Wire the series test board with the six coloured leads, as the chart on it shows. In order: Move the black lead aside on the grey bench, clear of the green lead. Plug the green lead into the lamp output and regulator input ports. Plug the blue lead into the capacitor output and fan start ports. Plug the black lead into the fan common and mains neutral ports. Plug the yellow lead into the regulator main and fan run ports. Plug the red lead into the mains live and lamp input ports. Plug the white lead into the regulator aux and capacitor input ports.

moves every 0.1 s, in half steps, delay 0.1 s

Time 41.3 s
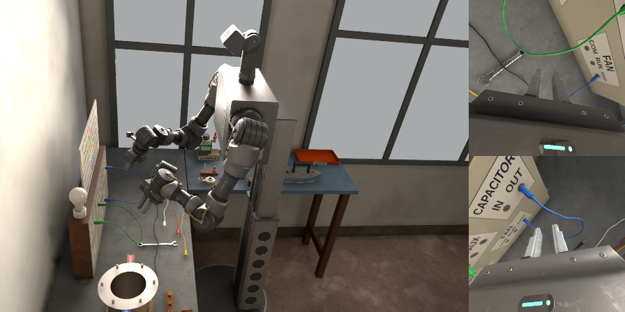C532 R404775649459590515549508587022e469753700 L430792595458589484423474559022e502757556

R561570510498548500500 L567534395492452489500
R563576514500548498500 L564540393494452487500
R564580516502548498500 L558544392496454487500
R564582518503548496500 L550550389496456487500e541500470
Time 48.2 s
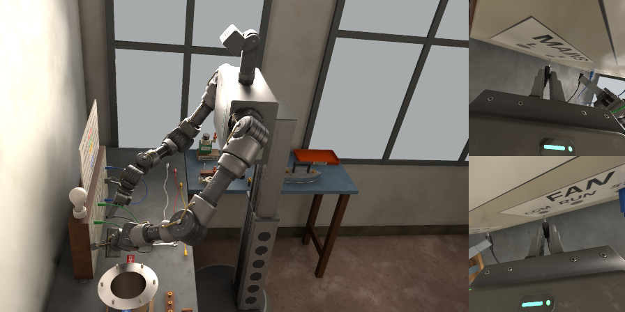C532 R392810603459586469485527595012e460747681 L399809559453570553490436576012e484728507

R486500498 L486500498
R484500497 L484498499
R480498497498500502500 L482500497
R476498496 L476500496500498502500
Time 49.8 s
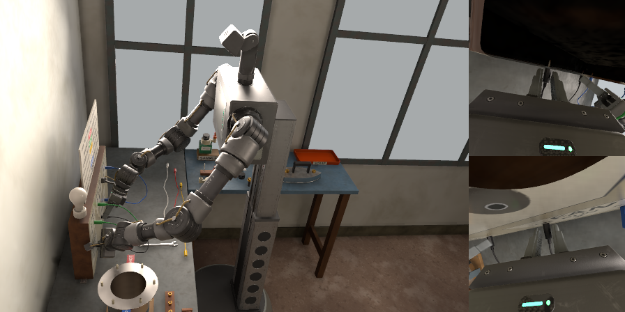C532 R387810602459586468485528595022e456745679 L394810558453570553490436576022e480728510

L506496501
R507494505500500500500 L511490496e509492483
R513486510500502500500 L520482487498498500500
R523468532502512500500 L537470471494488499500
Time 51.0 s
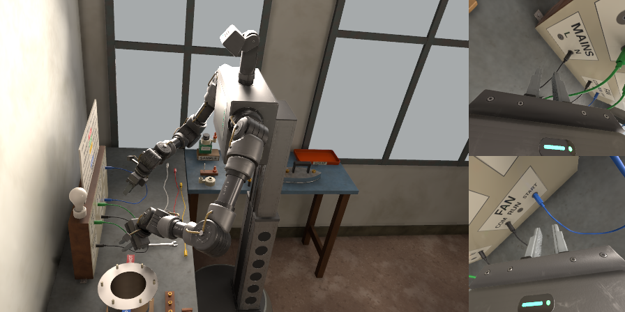C532 R406796634451587499532520593022e467752703 L421798548443582509446455571022e503726493

R573506599509548495500 L584512517484454485500e516550541
R576512597509548495500e509490558 L583516525486456486500e538578569
R578518595507546495500 L582520529488456484500e567602600
R582522594507546495500 L586526532489454482500e581600614
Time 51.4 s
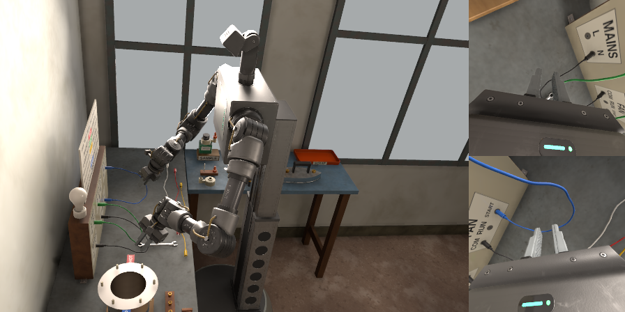C532 R421797653456588518561514578022e468749716 L437800552453587484422467554022e508735501

R583524592507544493500 L590528535489456482500e568576604
R585530590505544493500 L591530541491456480500e549554589
R583534588505544493500 L586532542493458481500e536540577
R583540588505542493500 L586536546495460481500e531532570
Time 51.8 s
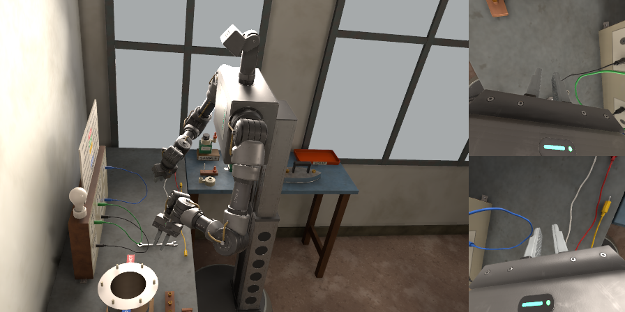C532 R437802671468589533582509557022e474748726 L454806559471590467406481529022e522751521

R583542586505542493500 L585536548497460483500
R585546587503540492500 L585536552499460484500
R582548582503540494500 L583538552501462482500
R570550572501534494500 L570538546501466484500
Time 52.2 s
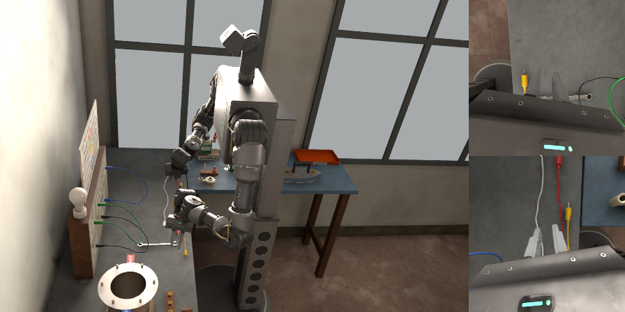C532 R454811688483589542595503532022e485747736 L471813568492592461400492503022e528757533

R552548557501528496500 L553536535500474488500
R529536533501516496500 L529528521501484494500
R510520512 L511518508e498500500
R500508498500502500500 L502508500502498498500e495498493
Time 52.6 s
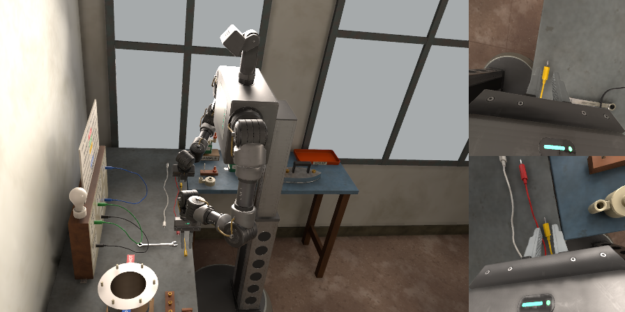C532 R463819698493589545599500516022e496747741 L481819575505592461401499487022e531759542

R498502498 Le497500495
L498500500500500500500
hold
L500498500
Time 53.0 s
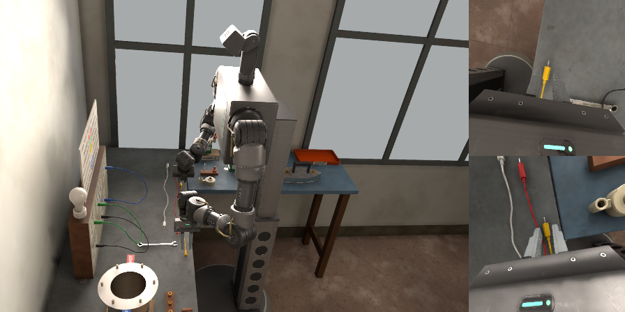C532 R463820698493589545599501515022e496747740 L481820575505592461401500486022e531759541

R500504500 L500504500
R500514500 L500516500
R500522500502500498500 L498526500500498500500
R500526500 L498528500
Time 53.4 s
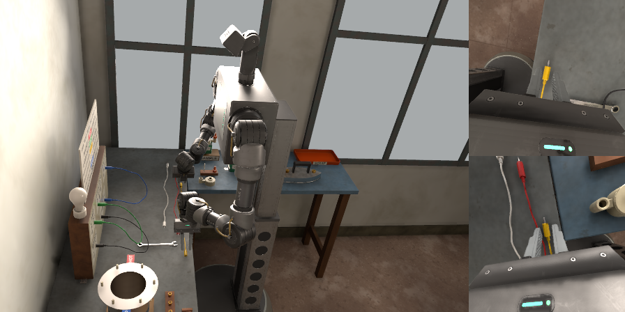C532 R463821698493589545599501515022e496748740 L481822575505592461401500486022e530759541

R500522500 L498524502e485498494
R500516500 L500518502e485498492
R500508498 L500510500e489498492
R500504500 L500506500
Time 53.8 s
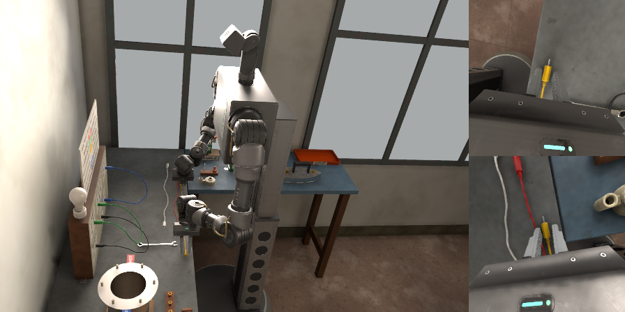C532 R463825698493589546599500515022e497749738 L480826575506592461401500485022e527758540

R500502500500500500478 L500502500500500500478
hold
hold
hold
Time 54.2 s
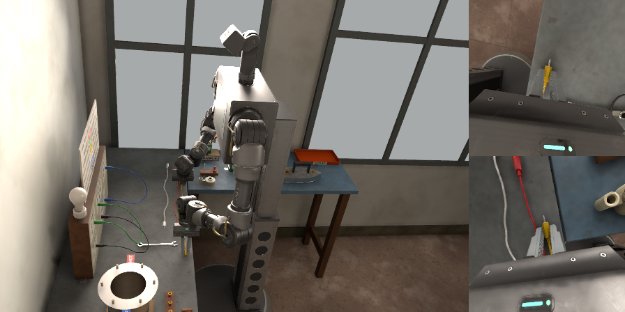C532 R463826698493589546599500515012e497749737 L480827575506592461401500485012e527758539

hold
hold
R500492500 L500494500500502500500
R500482500500496500500 L500484500500506500500
R495466495498486502500 L496470499500514500500
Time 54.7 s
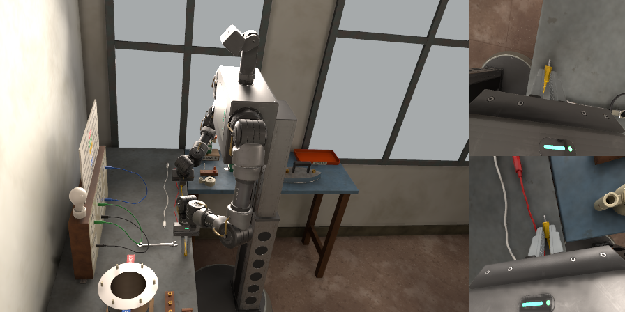C532 R463825698493589545599500515012e497749738 L480826575505592461401500486012e527758539

R489448490497472506500 L488454498500528502500
R480436483497460508500 L476440498500542502500
R474430474497450508500 L465432501502552502500
R466432462497446508500 L457428505502556502500
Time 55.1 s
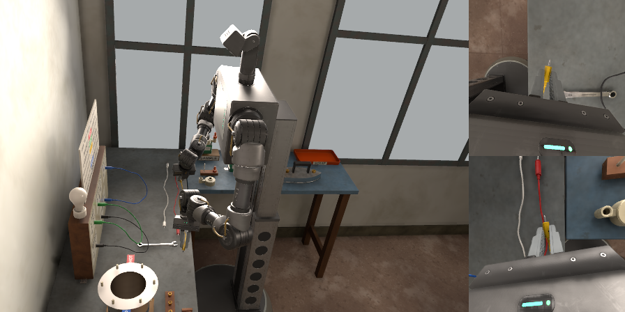C532 R460815695480589541593504536012e490744744 L477816575496592461400499508012e526757535

R461432455495444507500 L448426508502558502500
R456440446495446507500 L443428513502558502500
R451444438493446507500 L437428516502556502500
R446450431493446505500 L432428522502554502500
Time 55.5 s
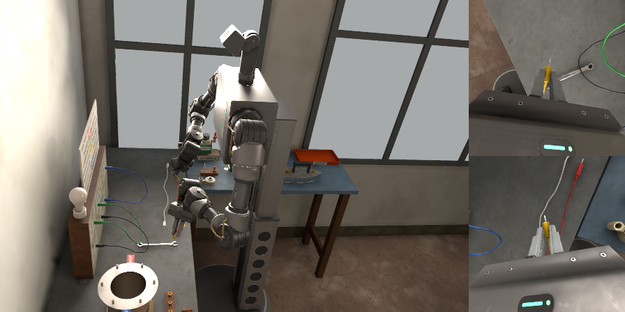C532 R452802686462589527573510568012e477737747 L467802577480592468411497546012e524756533

R443456424491446505500 L425428525500554502500
R438464417491448505500 L420430530500554502500
R435472411491450505500 L418434533500552500500
R432480408491452503500 L415440535500548500500
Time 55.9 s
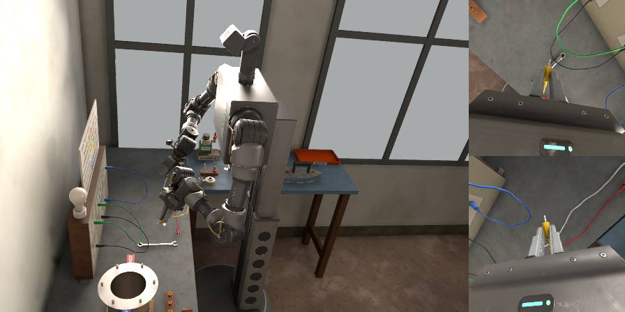C532 R441793671454588507544516589012e471736745 L452788582469592478434496575012e520758538

R432486406491456505500 L415444537500544500500
R432494408491460505500 L417452537498540500500
R422500403493462505500 L411456540498538502500
R420516404494464501500 L404462541496536501500
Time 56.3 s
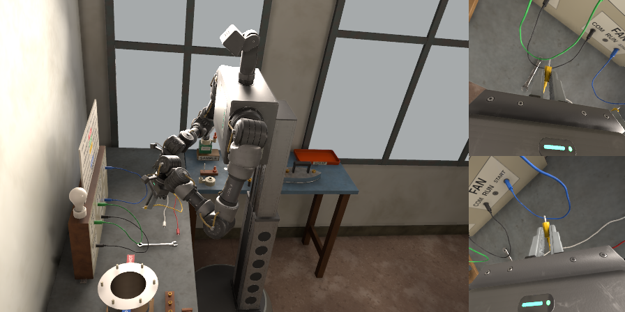C532 R427791652453587487515522596012e486750731 L435777589464593487459496591012e511759552

R413524401493468503500 L399470539496532501500
R414538403494472501500 L397484536498526500500
R408546406496476501500 L395498534498522500500
R410554415496480499500 L398510530498518502500
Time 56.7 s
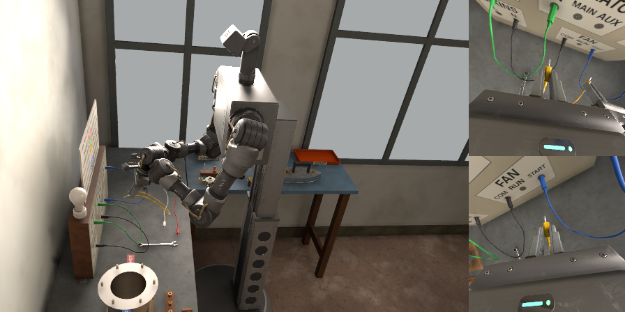C532 R410797632456586474493526596012e496761697 L415772597462592493478498598012e496756563

R418554430498488500500 L408522516498510502500
R430550446498494500500 L422530504498506502500
R450536468 L448528498
R470524483 L468520497
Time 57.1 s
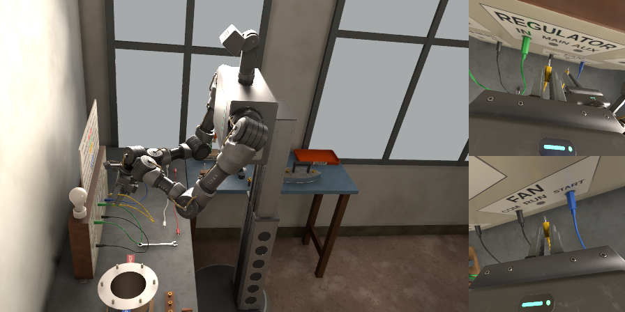C532 R394807619458586469485527595012e481757684 L397776600461592494485500599012e483750566

L488510498
hold
R502500500
hold
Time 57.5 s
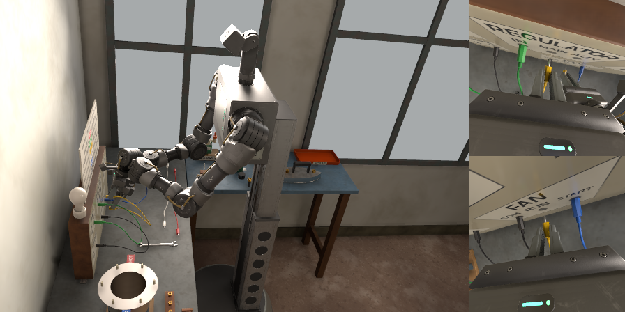C532 R392809618458586469486527595012e477756681 L395778600461592494486500599012e480748565

hold
hold
hold
hold
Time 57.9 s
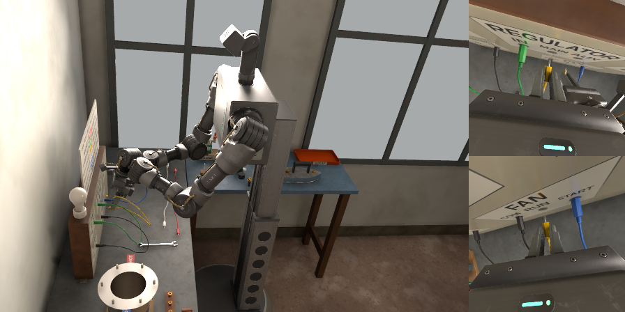C532 R392809618458586469486527595012e477756681 L395778600461592494486500599012e480748565

hold
hold
hold
hold
R494498499500496500500 L494500499
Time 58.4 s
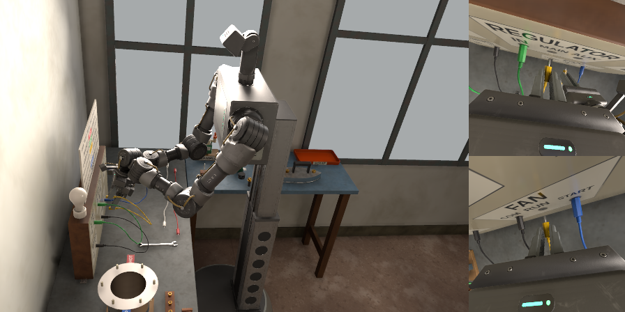C532 R392809618458586469486527595012e477756681 L395778600461592494485500599012e480748565

R488498498500494502500 L488498498
R484498497 L484498499502500500500
R486502498 L484500499
R486500498 L486500498
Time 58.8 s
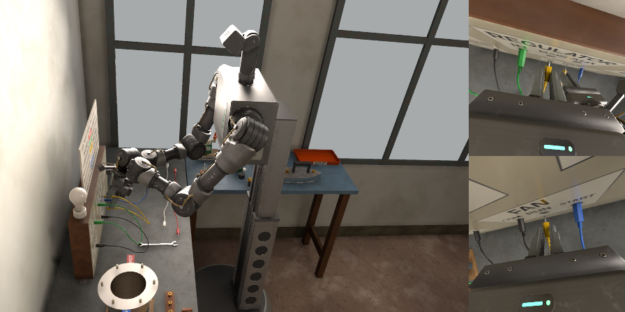C532 R390809618459585468483527595012e475755681 L392778599461592495485500599012e479748566

R486498498 L486498498
R484498497 L484500497
R482498497 L480500497
R476500496 L476500496500500502500
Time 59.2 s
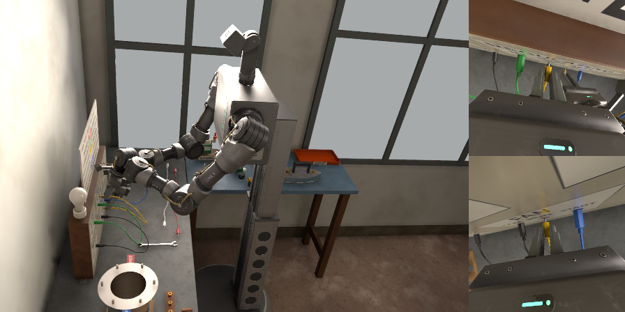C532 R387809618459586468483527595012e473754679 L390778599461592495485499599012e477746566

R474498496499500504500 L474500496499500504500
R470498495497502506500 L472500496499500506500
R470498495 L470500495499500506500
R470498495497502506500 L470500495501500506500
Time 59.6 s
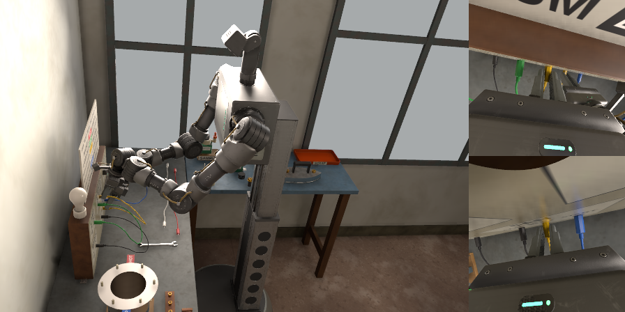C532 R385809617459585468483527595012e470753678 L388778599461592494486500599012e475745566

hold
hold
R486498498499500504500 L486500498502500502500
R500498500500500500510 L498500500502500500510
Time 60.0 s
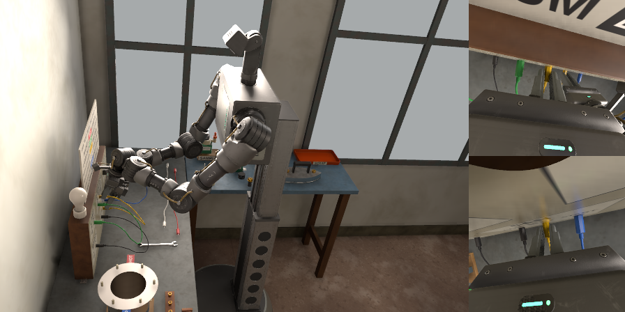C532 R385809617459585468483527595012e470752678 L388778599461592494486500599012e475745566

R502498500 L502500500
hold
hold
R504498503 L504498501
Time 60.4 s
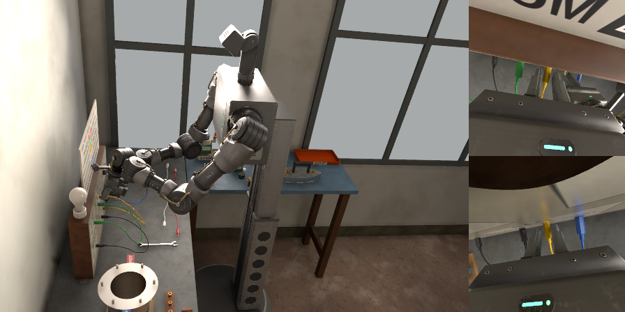C532 R385809617459586468483527595022e471753678 L388778599461592495486499599022e476745566

R511490506 L510488502
R522478514500502500500 L518476503500496500500
R540460529500510500500e541520533 L531460507500490500500
R558446546502520502500e555524551 L543450511502482500500
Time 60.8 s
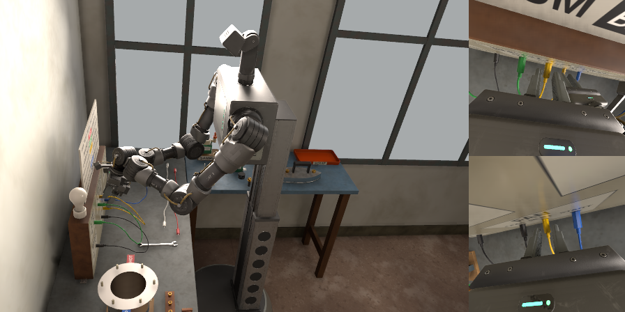C532 R388806619459585469484527595022e473754680 L390775599461592494484499599022e477746567

R572440566506532503500 L550452514504470501500
R580444582508540503500 L552466514506462499500
R581456592508546503500 L555488513506458499500
R578470595508548501500 L555506511506456501500
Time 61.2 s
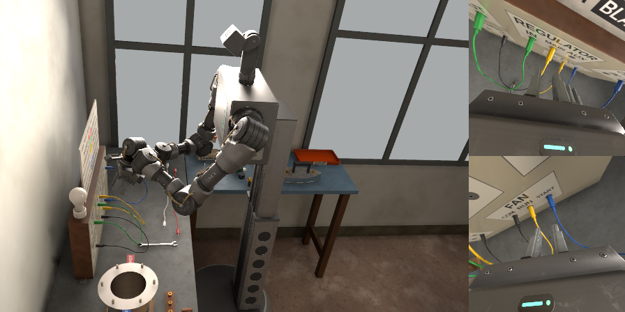C532 R402794632451585482505524597022e483758694 L400767602462592489464496593022e479747567

R577484601508550499500 L559524511504454501500e517510482
R574492609510550500500e387410626 L561534510504456503500
R571502615510550500500e412416595 L567544509504456503500
R570506619511550498500 L574552508504456503500
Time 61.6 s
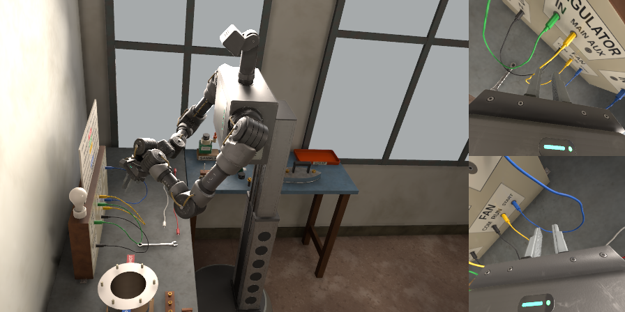C532 R417791652448585504537519591022e466746722 L412772604465592481438493578022e482749564

R569514614511550498500 L578560508502456502500
R566518618511550498500 L580564507502454502500
R560526619511548498500 L582570507500454500500
R558532621509548495500 L582574507500456500500
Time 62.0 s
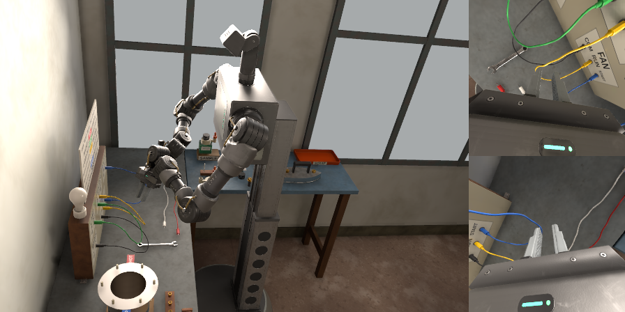C532 R431794675453585526565513575022e459735735 L428784605471592472417490555022e486751559

R554538620509546495500 L586576508498456500500
R550540619507546495500 L588576506496456499500
R548544619507544495500 L590578504494456497500
R546550619507542493500 L590578504495456495500
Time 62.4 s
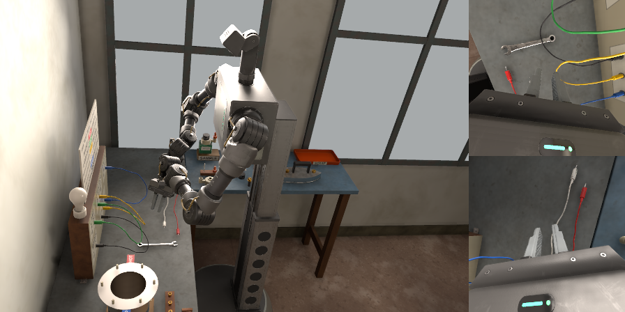C532 R441801699467584542585507552022e468733746 L444799606481591463404491528022e491754558

R540556618507542493500 L590574504495454493500
R532558615505540495500 L588570504495456493500
R524558601505536497500 L579560502495460491500
R517554582505528497500 L564548502495466491500
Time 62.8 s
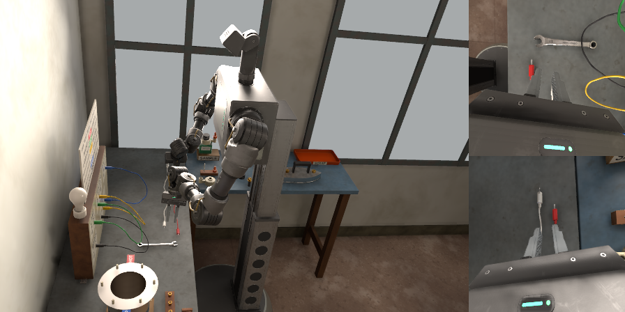C532 R448812722485584552597502526022e485735753 L462814607497590456400496498022e499757562

R509540548502516498500 L538530502499478494500
R503522519502506498500 L514518500
R498508502
R496502497500500500500
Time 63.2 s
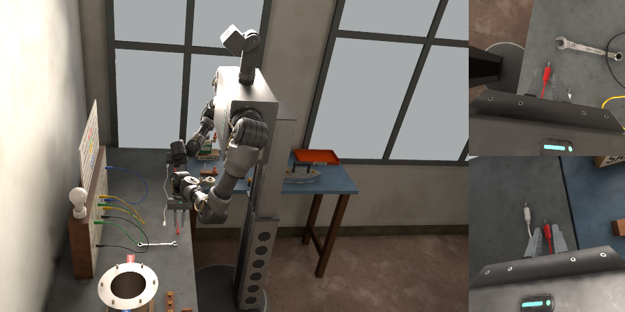C532 R451819731492583555599500515022e497741750 L469820608506589455401499485022e504758566

hold
hold
hold
R498510498 L500510500498500500500
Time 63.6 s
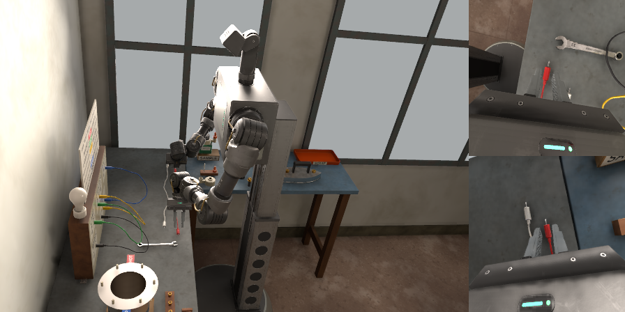C532 R450819731492583555599500515022e497741749 L469820608506589455401500485022e504758566

R498522498 L498522500
R498530498 L498530500
R500528498502500502500 L498528500
R500522498 L500520500
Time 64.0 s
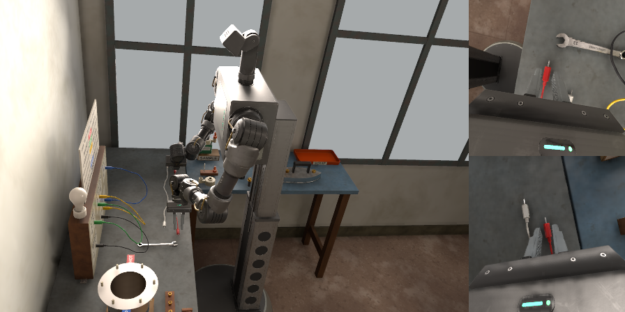C532 R450824731492583555599500515022e499744747 L468824608506589455401500485022e504758567

R502516498 L500514500
R500508500 L500508500
R500504500500500500478 L500504500500500498478
hold
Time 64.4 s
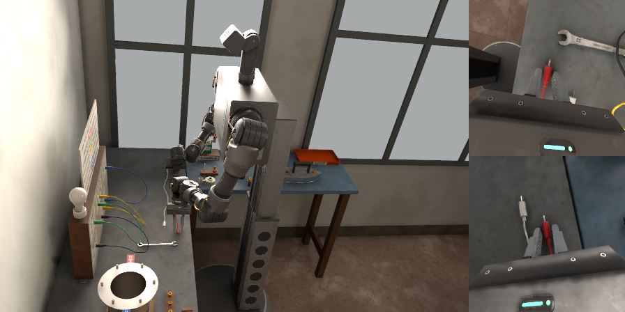C532 R450826730491582556599501515022e500745744 L468826608507589455401500485022e504758569

hold
hold
R500498498 L500498500500502502500
R501488496498498500500 L500490498500504502500
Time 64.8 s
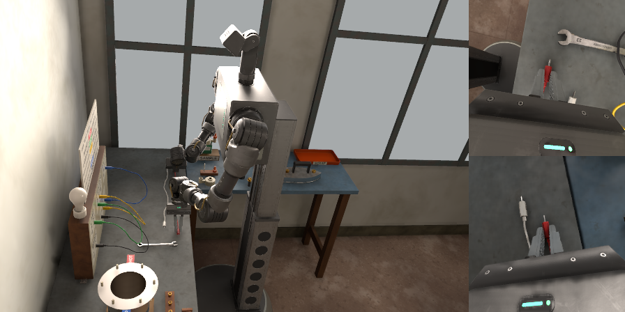C532 R450827730491582556599501515012e500746744 L468827608507589455401500485012e504758569

R499472492497492504500 L499478496500508502500
R497452471497482508500 L492464485501518506500
R494438450498472514500 L488454474500528510500
R493432428496466514500e371420548 L484452461502534512500
